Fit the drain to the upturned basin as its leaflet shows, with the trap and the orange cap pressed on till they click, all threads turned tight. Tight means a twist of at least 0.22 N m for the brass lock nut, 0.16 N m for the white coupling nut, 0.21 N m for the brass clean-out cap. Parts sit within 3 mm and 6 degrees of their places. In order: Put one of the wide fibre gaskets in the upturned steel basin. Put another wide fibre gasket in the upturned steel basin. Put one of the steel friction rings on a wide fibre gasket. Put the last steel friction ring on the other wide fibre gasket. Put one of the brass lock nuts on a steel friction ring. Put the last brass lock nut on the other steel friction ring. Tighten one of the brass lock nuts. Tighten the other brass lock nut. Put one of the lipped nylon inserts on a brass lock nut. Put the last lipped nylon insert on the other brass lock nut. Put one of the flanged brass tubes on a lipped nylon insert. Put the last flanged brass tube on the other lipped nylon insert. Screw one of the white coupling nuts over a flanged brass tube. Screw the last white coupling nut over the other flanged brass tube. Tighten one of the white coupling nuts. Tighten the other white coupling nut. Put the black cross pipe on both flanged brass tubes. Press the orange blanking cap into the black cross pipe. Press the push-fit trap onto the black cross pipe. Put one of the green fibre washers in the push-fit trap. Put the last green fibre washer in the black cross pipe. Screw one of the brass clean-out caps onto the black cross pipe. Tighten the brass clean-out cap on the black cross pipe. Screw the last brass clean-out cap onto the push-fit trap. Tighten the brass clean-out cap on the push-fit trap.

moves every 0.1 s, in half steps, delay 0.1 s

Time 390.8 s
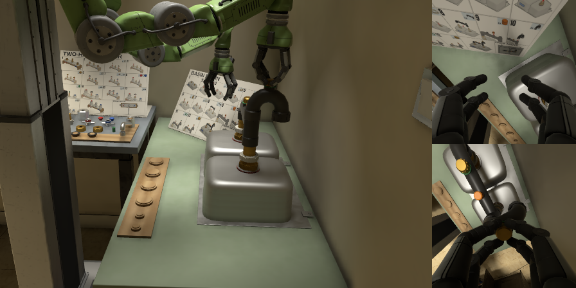C522 R541555514500600500592500461004t519489647i518509645m482512646r482492645e474517486 L508595617500600500584500446058t519537646i518463646m482463647r482537647e444549578

R497496497500452500500t499486499i500517501m500511500r500482501
R497498497500436500500t499492499i500516501m500507500r500485501
R499498498500434500500t500502500i500503501m500499500r500498501
R499500498500452500500t500504500i500497500m500496500
Rt500504500i500496500r500504500
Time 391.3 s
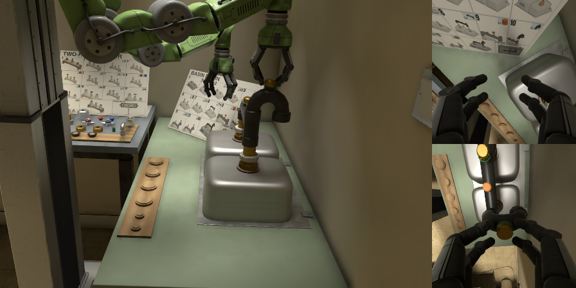C522 R541554514500600500600500503033t518477646i518526646m482522646r482475646e473516486 L508594617500600500584500446058t519537646i518463646m482463647r482537647e444549578

Rt500505500i500495500m500496500r500504500
Ri500496500m500496500r500505500
Rt500504500i500496500m500496500
Rt500504500i500495500m500496500r500504500
Rt500504500i500496500m500496500r500505500
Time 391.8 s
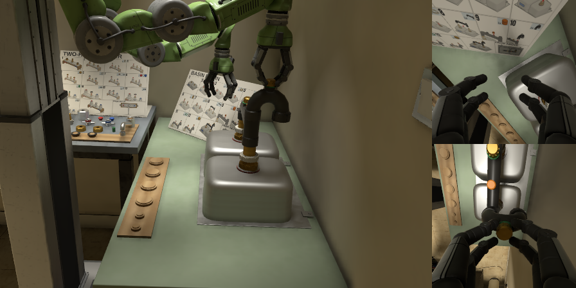C522 R541554514500600500599500512018t519485646i518519646m482516646r482482646e473515486 L508595617500600500584500446058t519537646i518463646m482463647r482537647e444549578

R496498499500502500500t500504500i500496500m500496500
R496498499500520500500t500504500i500495500m500495500r500505500e502496501 Le502502501
R499498498500546500500t500505500m500501500r500505500
R499498498500542500500t500499500i500495500m500500499r500505500
R497500497500520500500t500499500i500501500m500500499r500505500
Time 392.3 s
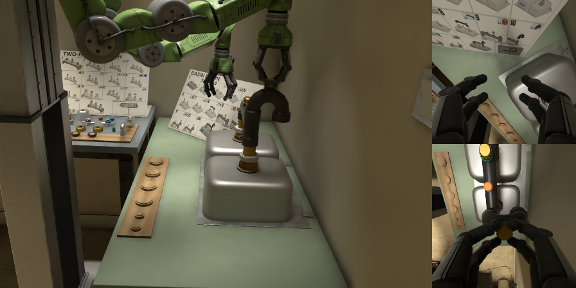C522 R541554514500600500600500495008t519489647i518513647m482513647r482488647e473515486 L508595617500600500584500446058t519537646i518463646m482463647r482537647e444550578

Rt500504498i500496498m500492498r500504498
Rt500508497i500491496m500487496r500508496
Rt500508497
hold
hold
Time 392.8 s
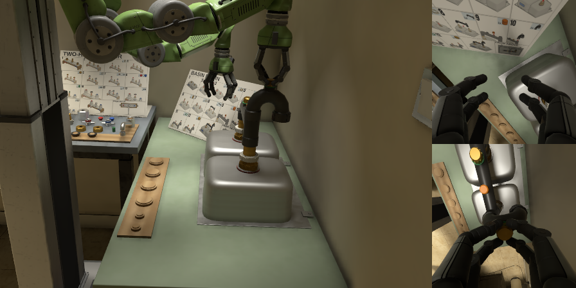C522 R541554514500600500599500486003t519492646i518511646m482510646r482491646e473516486 L508595617500600500584500446058t519537646i518463646m482463647r482537647e444549578

R497498495
hold
Ri500492497
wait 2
Rt499504498i500493497m500492497
Rt499499499i500498498m500498498r500501498
Rt499491500i500506500m500507500r500492500
Rt499487501i500511501m500512501r500488501
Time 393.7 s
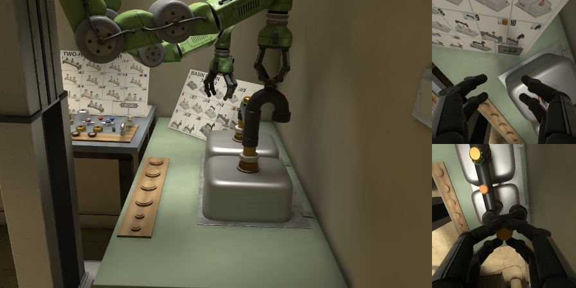C522 R541554514500600500599500486004t519491646i518511646m482510646r482490646e473516486 L508595617500600500584500446058t519537646i518463646m482463647r482537647e444549578

R497498497500498500500t500487501i500512501m500513501r500488501
R497498497500494500500t500492501i500509501r500492501
R498498499500472500500t500498500i500503500m500503500r500497500
R498498499500446500500
R499498498500434500500i500499500
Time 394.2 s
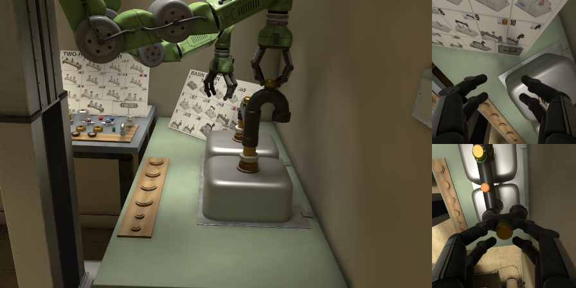C522 R541554514500600500600500496030t519477647i518523646m482523647r482478647e473515486 L508594617500600500584500446058t519537646i518463646m482463647r482537647e444549578

R497498497502436501500t500503500i500498500m500497500r500503500
R497498497502460501500t500505500i500496500m500495500r500505500
Rt500505500i500496500m500495500
Rt500505500i500496500m500495500r500505500
Rt500505500i500496500m500495500r500505500
